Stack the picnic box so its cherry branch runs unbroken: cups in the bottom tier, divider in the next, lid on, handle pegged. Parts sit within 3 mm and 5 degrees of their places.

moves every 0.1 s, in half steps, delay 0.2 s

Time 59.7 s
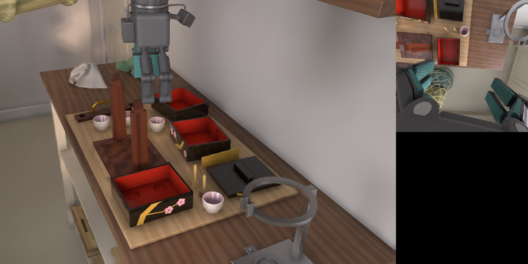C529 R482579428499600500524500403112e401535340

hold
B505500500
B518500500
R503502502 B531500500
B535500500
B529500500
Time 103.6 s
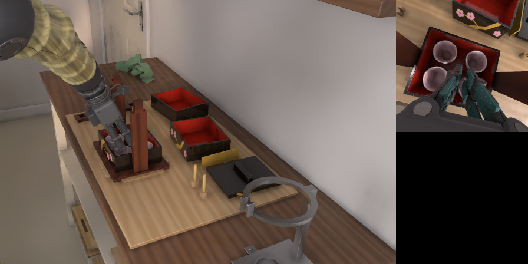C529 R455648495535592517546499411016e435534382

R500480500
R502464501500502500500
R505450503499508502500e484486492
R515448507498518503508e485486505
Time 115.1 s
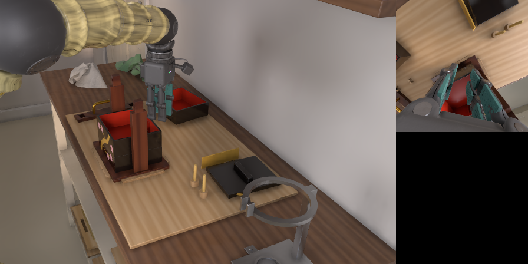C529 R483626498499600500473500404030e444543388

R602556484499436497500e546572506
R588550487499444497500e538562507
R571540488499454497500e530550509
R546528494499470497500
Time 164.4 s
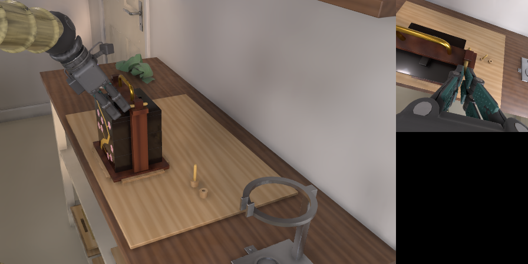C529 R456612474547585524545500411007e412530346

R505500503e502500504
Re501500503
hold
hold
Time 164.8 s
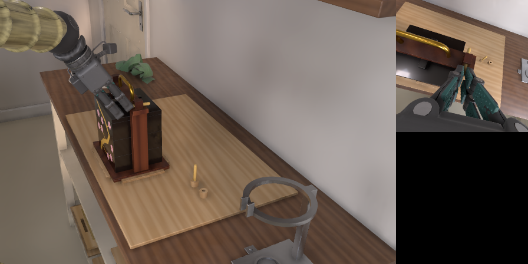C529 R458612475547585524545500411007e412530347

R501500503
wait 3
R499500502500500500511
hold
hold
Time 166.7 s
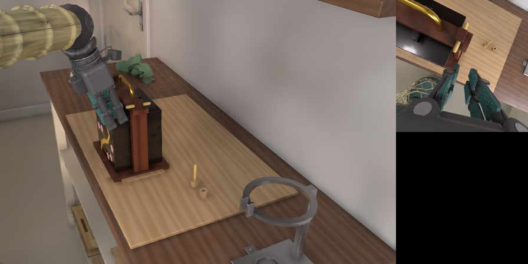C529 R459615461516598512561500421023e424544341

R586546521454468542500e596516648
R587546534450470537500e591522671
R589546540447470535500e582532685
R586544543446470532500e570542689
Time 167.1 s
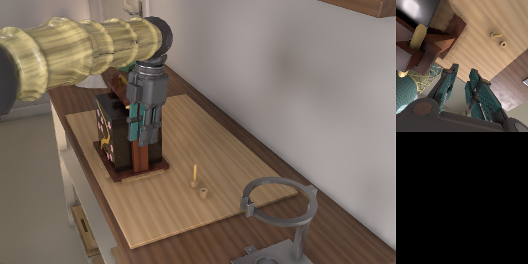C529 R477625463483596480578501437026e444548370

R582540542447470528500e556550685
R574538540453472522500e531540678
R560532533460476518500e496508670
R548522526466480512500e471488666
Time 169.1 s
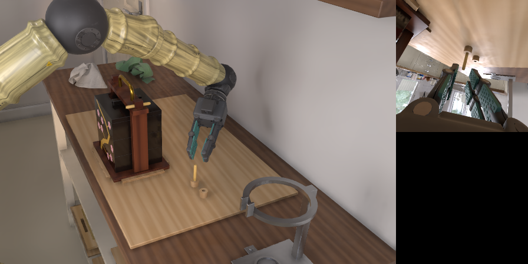C529 R506642473473554420595500469026e444552448

R493512481501500498474
R495506490
R498502496
hold
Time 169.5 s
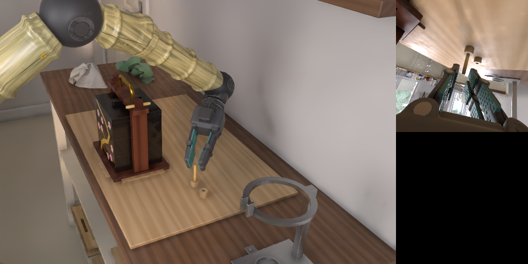C529 R505645469474554420595500469014e442550448

R502496501
R500482500
R499462502
R492442509508504498500
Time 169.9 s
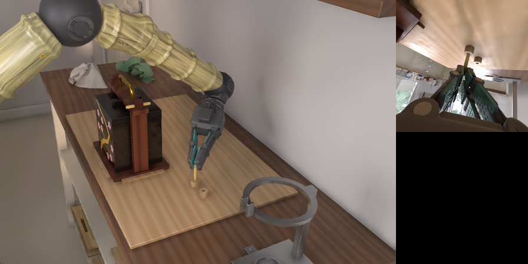C529 R505644469474554420595500469007e442550448

R483430520518508495500
R465422537532518487500
R450422556545526481500e456426434
R441424567553530477500
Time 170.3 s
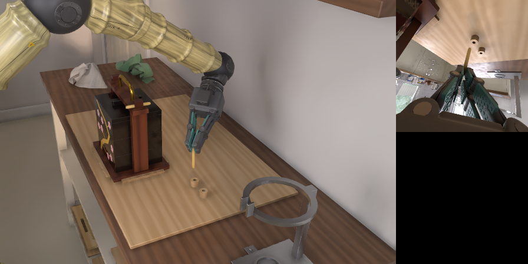C529 R502632472472562427594500465007e438543445

R437430569555532473500
R432432570554532468500
R425430571550530466500
R421428566546528465500
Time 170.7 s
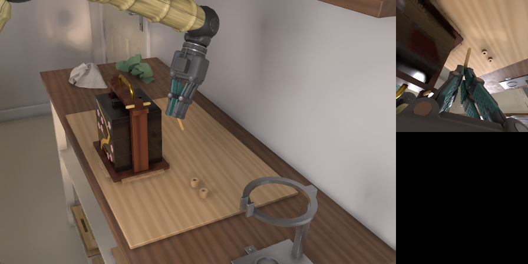C529 R490616486475589461583499445007e426526431

R418428559542526467500e392430434
R413432551536526469500e383436442
R405440542532524468500e377444448
R393462534529522469500e397458430
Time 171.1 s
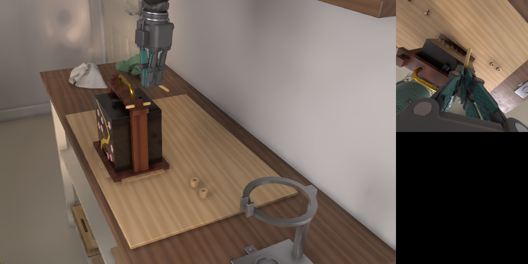C529 R470599501499600498569499427007e397506414

R385486524526520469500e427474413
R385510513523518472500e444486417
R384528507522516473500e473498419
R388540505519516474500e499504431
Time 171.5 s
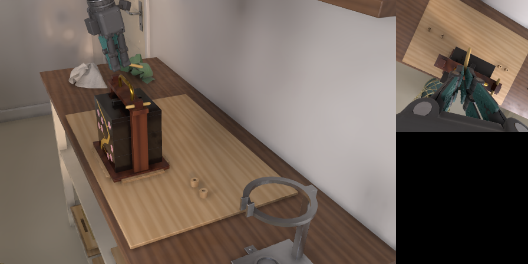C529 R447595506524596515556499417007e377499399

R402548502517514477500e508506458
R431552504512512481500e505502492
R460552510509510486500e503500518
R490540512504506493500e514500523
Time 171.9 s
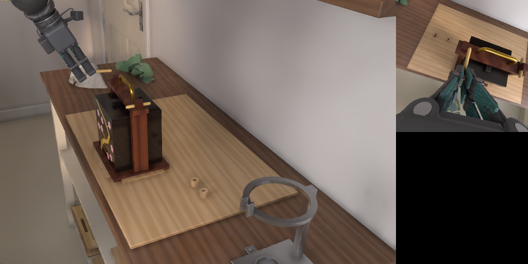C529 R426605507543587523547500412007e376499391

R508526510e527504517
R511512505500500500500e533508504
R506504502e529508495
R502500501e527508491
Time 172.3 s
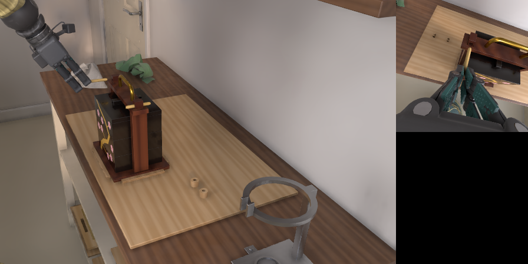C529 R425611509547585523545500410007e379499394

Re524508492
hold
hold
hold
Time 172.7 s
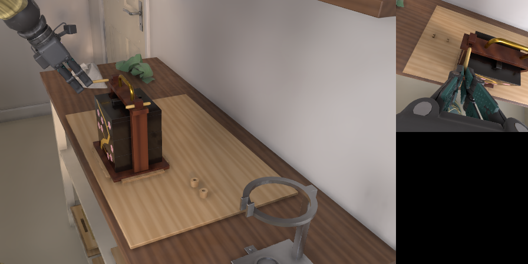C529 R426611509547585523545500410007e385501393

hold
hold
R501502503e508502498
R504502505e520508498
R508504505e528510497
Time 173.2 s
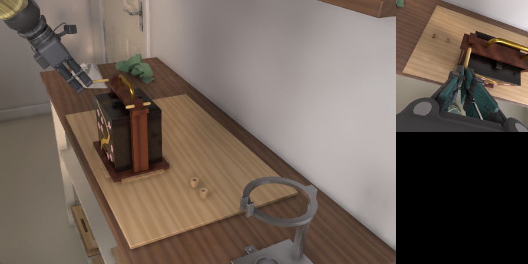C529 R426611509547585523545500411007e386502393

R511502505e534512495
R510500506e534512495
R508500505e531512496
R508502505e531512496
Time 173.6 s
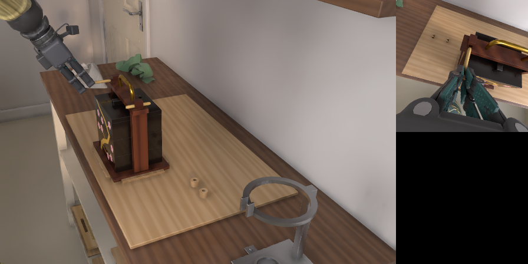C529 R428612511547585523545500411007e393504392

R510500506e531514496
R510500506e532514494
R510500504501500498500e532514494
R510500504e532516494
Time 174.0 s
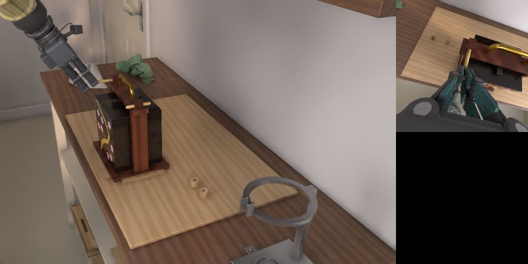C529 R429612512547585523545500411007e398507392

R510500506e531516496
R510500506e524514499
R510500506e514506500
R508500505e508502503
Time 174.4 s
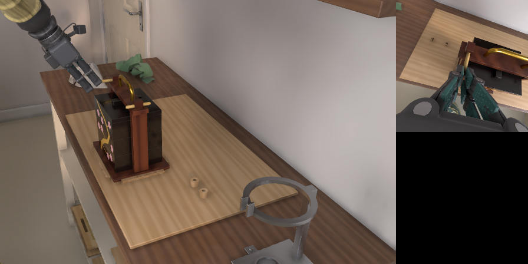C529 R432612513547585524545500411007e406511391

R508500505e505502503
R510500506e505502503
R510500506e505502503
R508500505e505502503
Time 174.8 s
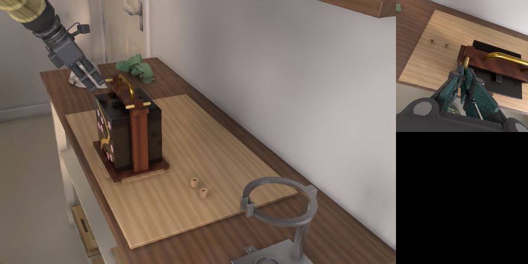C529 R434612514547585524545500411007e407512392

R508500505e503502502
R508498505e503502502
R508498505e503500502
R507500504e503500502
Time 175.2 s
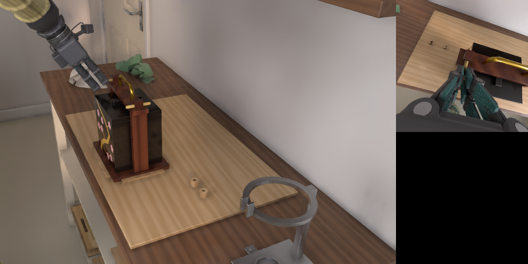C529 R436612515547585524545500411007e409512393

Re502500501
R502500501
hold
hold
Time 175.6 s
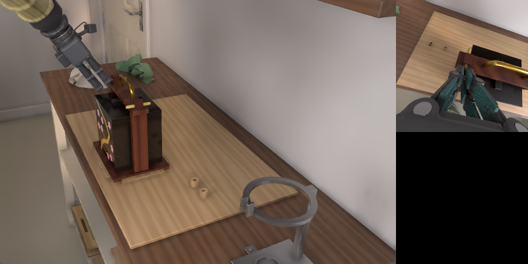C529 R437612516547585523545500411007e409512393

hold
R498498499500500500511
hold
R500500500
hold
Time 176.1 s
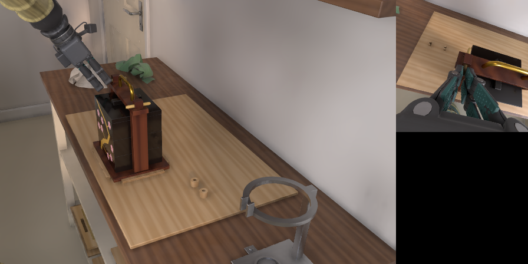C529 R438612516547585524545500411016e409512393

R492498497
R476490489
R462482481500500500516
R451476476e483494468
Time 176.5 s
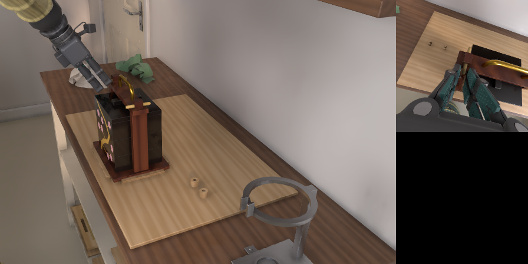C529 R436611515547585523545500411018e409512393

R446466473500500500540e499506457
R445448470e517518447
R454444476e513516454
R469458485499500502500e499504471
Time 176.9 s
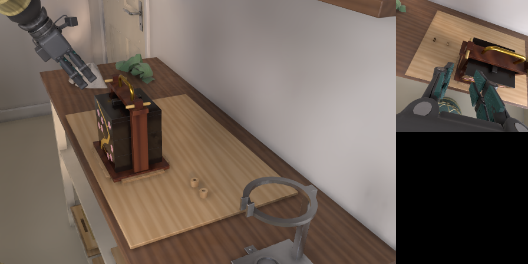C529 R426605510548585524545500411057e405511386

R484478495
R494492498
R498498499
R500498500
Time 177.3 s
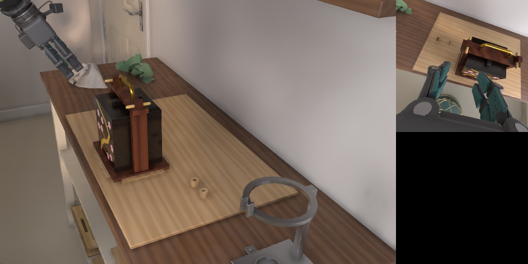C529 R420597507547585524545500411060e406513379

hold
hold
hold
hold
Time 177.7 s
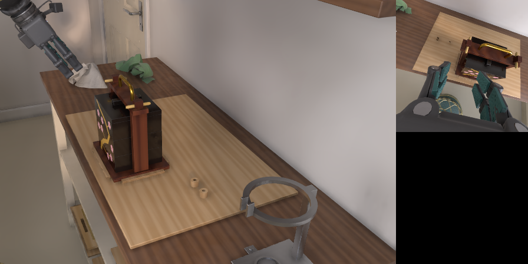C529 R420597507547585524545500411060e406513379

hold
hold
hold
hold
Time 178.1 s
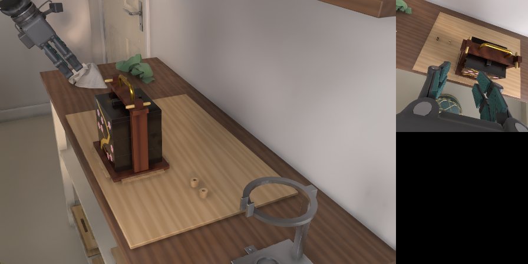C529 R420597507547585524545500411060e406513379

hold
hold
hold
hold
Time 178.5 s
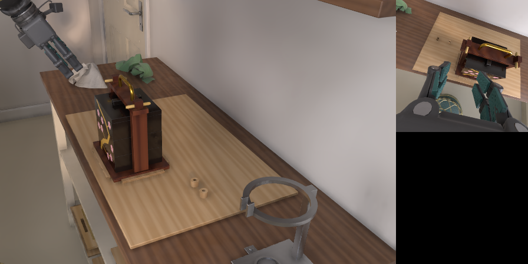C529 R420597507547585524545500411060e406513379

done
